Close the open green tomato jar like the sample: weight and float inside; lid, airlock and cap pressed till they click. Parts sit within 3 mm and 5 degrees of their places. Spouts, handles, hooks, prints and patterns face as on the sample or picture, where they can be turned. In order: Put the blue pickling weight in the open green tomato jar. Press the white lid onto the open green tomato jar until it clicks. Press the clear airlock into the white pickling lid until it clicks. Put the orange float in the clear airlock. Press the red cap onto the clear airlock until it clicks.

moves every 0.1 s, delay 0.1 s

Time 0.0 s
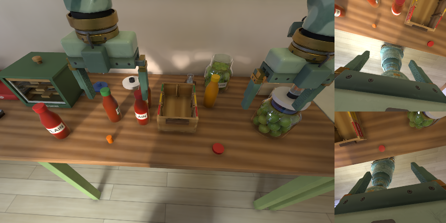C547 R560558310500600500600500497110e617503266 L471552313500600500600500497110e403502291 E502547

hold
B501500499
B502500497
R500500500 L500500500 B505499493
B508499490
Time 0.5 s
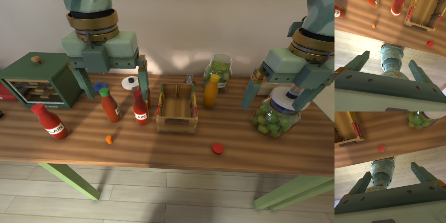C547 R560558311500600500600500497110e617503266 L471552314500600500600500497110e403502290 E502547

B510499487
B512499484
B515498481
B517498478
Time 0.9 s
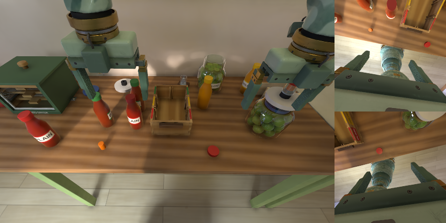C547 R560558311500600500600500497110e617503266 L471552314500600500600500497110e403502291 E502547

B518498475
B520498473
B522497472
B523497470
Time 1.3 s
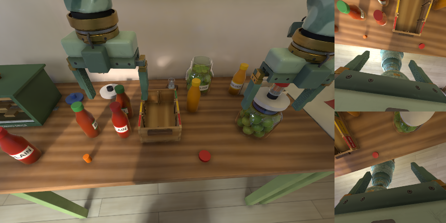C547 R560558311500600500600500497110e617503266 L471552314500600500600500497110e403502291 E502547

B524497468
B525497467
B526497466
B526497466
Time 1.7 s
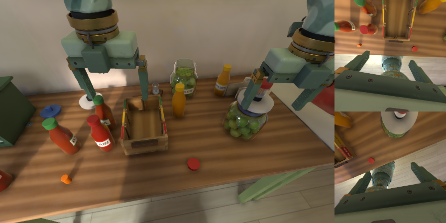C547 R560558310500600500600500497110e616503266 L471552313500600500600500497110e402502288 E502547

B526497466
B526497465
B526496465
B525496467
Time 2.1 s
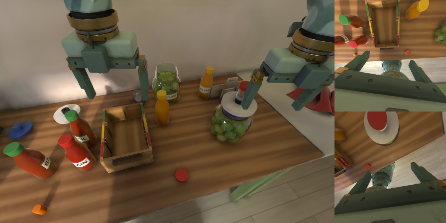C547 R560558310500600500600500497110e616503266 L471552313500600500600500497110e402502288 E502547

B524497468
B523498469
B522498471
B520497474
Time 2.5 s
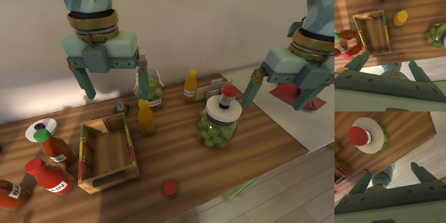C547 R560558310500600500600500497110e616503266 L471552313500600500600500497110e402502289 E502547

B519497476
B517498478
B515499480
B512499483
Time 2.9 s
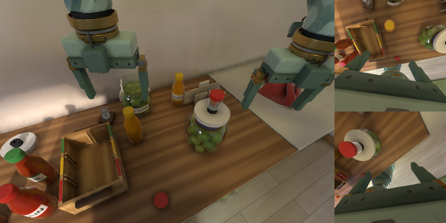C547 R560559310500600500600500497110e616503266 L471552313500600500600500497110e403502289 E502547

B510499486
B508499489
B506499493
B503500496
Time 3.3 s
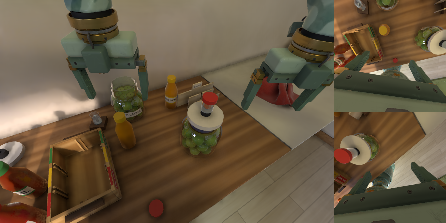C547 R560559310500600500600500497110e617503266 L471552313500600500600500497110e403502290 E502547

hold
hold
hold
hold
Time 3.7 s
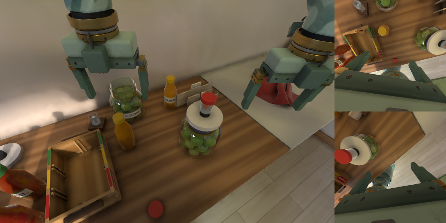C547 R560558310500600500600500497110e617503266 L471552314500600500600500497110e403502291 E502547

E501500
E517494
E545484
E575474
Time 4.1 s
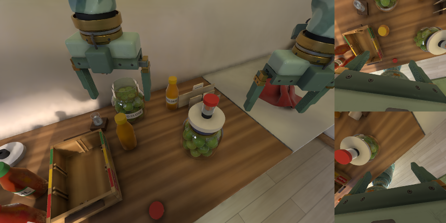C545 R568559303500600500599500486110e620504253 L480553315500600500599500486110e410503300 E508544

E591468
E586470
E560479
hold
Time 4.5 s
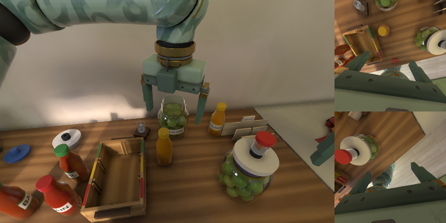C538 R587562276500600500590500456110e621506212 L508555316500600500590500456110e437505323 E526538

hold
hold
hold
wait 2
L488503503500500500460
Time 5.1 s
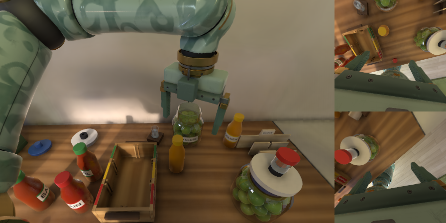C537 R589562272500600500588500452110e620506207 L512556315500600500588500452110e441505325 E529537

L475507507500500500460
L462510510500500500460
L454512512500500500480
L450513513
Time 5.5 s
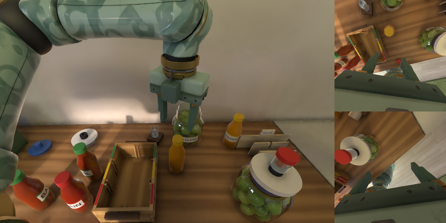C537 R589562272500600500588500452110e620506207 L497560319500600500588500452051e425511325 E529537

L449513513
L448514514
L448514514
L448514514
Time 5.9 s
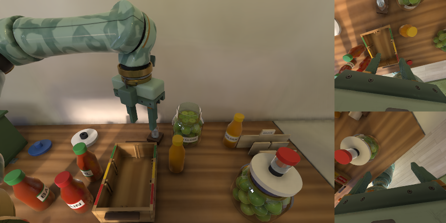C537 R589562272500600500588500452110e620506207 L477566324501600500588499452051e403521319 E529537

L448514514
L448514514
L448514514
L448514514
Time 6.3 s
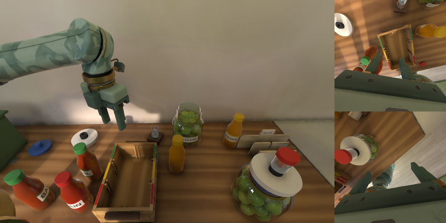C537 R589562272500600500588500452110e620506207 L455572331501600500588499452051e386533306 E529537

L448514514
L448514515
L448514515
L448514514
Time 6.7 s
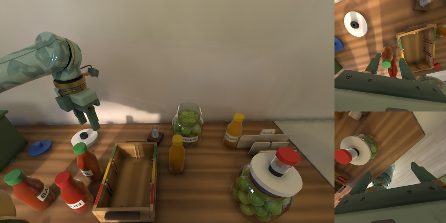C537 R589562272500600500588500452110e620506207 L432579337501600499588499452051e376542293 E529537

L448514514e490516476
L448513515e492516479
L448513515501500501500e495514484
L448514514e497514487
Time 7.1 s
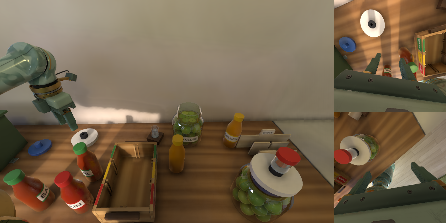C537 R589562272500600500588500452110e620506207 L410585343501600499587499452051e372549283 E529537

L448514514e498512490
L447514515e500509496
L447514515e501508499
L448513515e502505502
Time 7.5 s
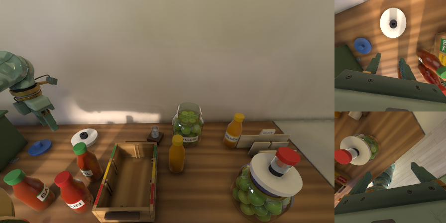C537 R589562272500600500588500452110e620506207 L387592349501600499587499451051e372553281 E529537

L449514514e503503507
L452520513e504503509
L458527512e505504510
L471531509e503499507
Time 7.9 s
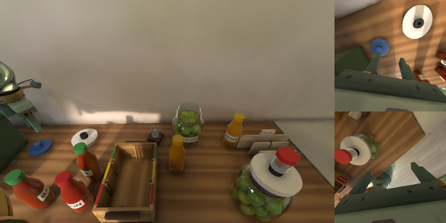C537 R589562272500600500588500452110e620506207 L366601355501600499587498451051e374555285 E529537

L483531505e501496504
L492525502e501500502
L497516501
L499507501501499501500
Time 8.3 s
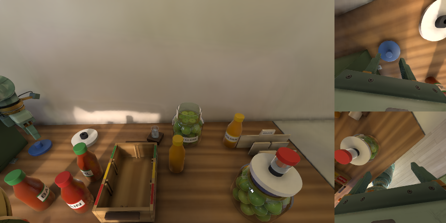C537 R589562272500600500588500452110e620506207 L360614356501600499587499451051e374555286 E529537

hold
hold
L500500500
hold
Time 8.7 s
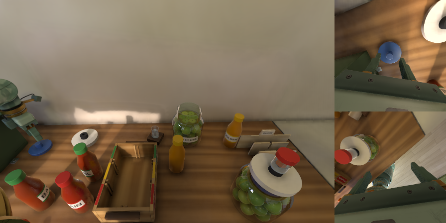C537 R589562272500600500588500452110e620506207 L360614357500600500588500452051e374555286 E529537

L499504498
L497510495
L497517494
L498520496
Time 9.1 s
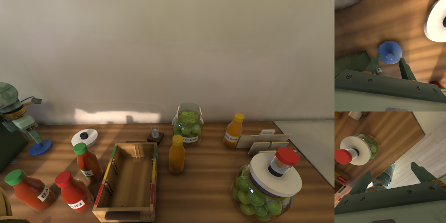C537 R589562272500600500588500452110e620506207 L359620355500600500588500452051e374556285 E529537

L499519498
L500513500e500497502
L500508500e500496501
L500505499e500498501
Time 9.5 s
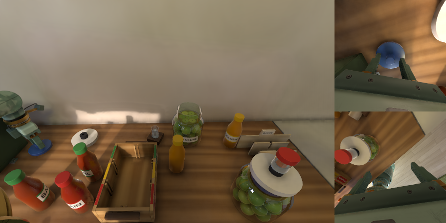C537 R589562272500600500588500452110e620506207 L359625354500600500588500452051e374555286 E529537

hold
L500501500
hold
L500499500500500500460
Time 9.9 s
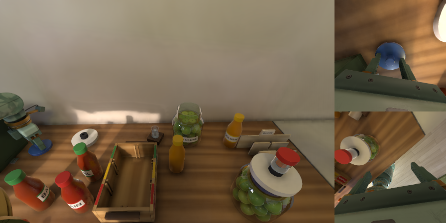C537 R589562272500600500588500452110e620506207 L359626355500600500588500452051e374555286 E529537

L500499499500500500460
L500499499500500500466
hold
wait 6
L501487500
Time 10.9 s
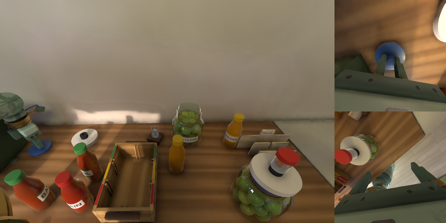C537 R589562272500600500588500452110e620506207 L359626354500600500588500452023e374555286 E529537

L506475500
L522473501
L538476503
L548479505e500496502
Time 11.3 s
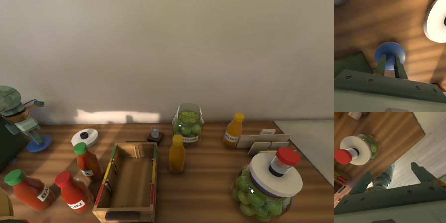C537 R589562272500600500588500452110e620506207 L368616355499600500588501452023e373553284 E529537

L552482506e502496507
L553484506
L554484505
L554484505500501499500
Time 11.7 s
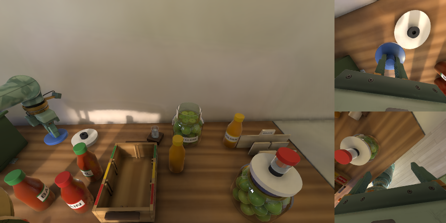C537 R589562272500600500588500452110e620506207 L387609358499600500588501452023e374550288 E529537

L553484505
L554484505
L554484504
L554483505
